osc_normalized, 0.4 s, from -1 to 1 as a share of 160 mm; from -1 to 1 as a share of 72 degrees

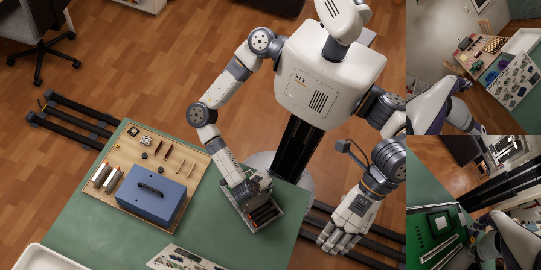R 301 7 37, -14 29 -95, -97 -21 8, 17, tips 13 31 124, 24 62 125, 6 64 125, -10 40 61, -21 39 55. L 523 259 603, 0 0 -100, -100 0 0, 96, tips 15 12 123, 21 -106 124, 4 -106 125, -13 -107 122, -28 -104 102. Base. Camera 954 171 1487, -42 -30 -86, -62 79 3

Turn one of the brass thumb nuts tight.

[0.003, 0.008, 0.004, -0.001, 0.003, 0.370, 0.82, 0.008, 0.001, 0.000, 0.003, -0.001, -0.003, 0.000, -0.042, 0.001, 0.000, 0.003, 0.018, -0.002, 0.000, 0.014, 0.000, 0.000, 0.000, 0.000, 0.000, 0.000, -1.00, 0.000, 0.000, 0.000, 0.000, 0.000, 0.000, 0.000, 0.000, 0.000, 0.000, 0.000, 0.000, 0.000, 0.000, 0.000, 0.000, 0.000, 0.000]
